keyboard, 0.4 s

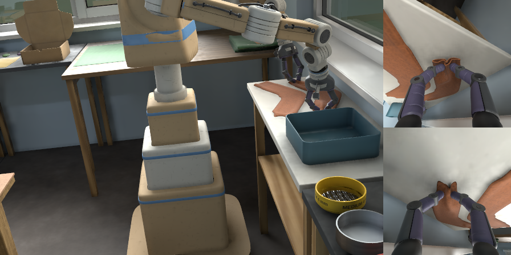R 386 576 1398, 17 93 34, -90 1 43, 13, tips 0 -15 146, 0 15 146. L 371 576 1739, 20 92 -33, 86 0 51, 9, tips 0 13 146, 0 -12 146. Base. Camera 922, -4 40 92, 99 10 0

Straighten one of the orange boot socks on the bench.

R> x13 thumb 0 9 -4 index 0 -13 -6 L> x9 thumb 0 -20 -11 index 0 27 -16
